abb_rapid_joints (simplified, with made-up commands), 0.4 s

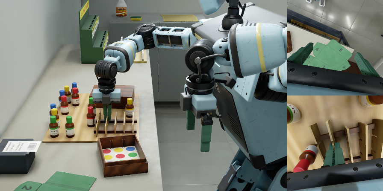R joints 105 51 -101 103 84 -76 -28, 479 -276 43, 0 0 -100, -98 17 0, 3. L joints 31 126 -3 127 124 -76 29, 314 399 283, 0 0 -100, 0 100 0, 110. Torso joints 462. Base. Camera 617 1297 761, -17 -92 -37, -98 18 0
T_ROB_R: MoveAbsJ [105.2,51.4,-101.4,102.8,84.0,-76.1,-27.7], v10, fine, tool0;
T_ROB_R: g_MoveTo 2.8;
T_ROB_L: MoveAbsJ [30.6,126.1,-3.4,127.5,124.3,-76.3,28.6], v10, fine, tool0;
T_ROB_L: g_MoveTo 110.0;
Set_torso [462.0];
Set_base [0.0,0.0,0.0];

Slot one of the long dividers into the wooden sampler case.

T_ROB_R: MoveAbsJ [112.3,50.7,-98.7,106.3,89.8,-82.9,-25.5], v200, fine, tool0;
T_ROB_R: g_MoveTo 0.0;
T_ROB_L: MoveAbsJ [30.7,126.1,-3.4,127.4,124.3,-76.4,28.5], v10, fine, tool0;
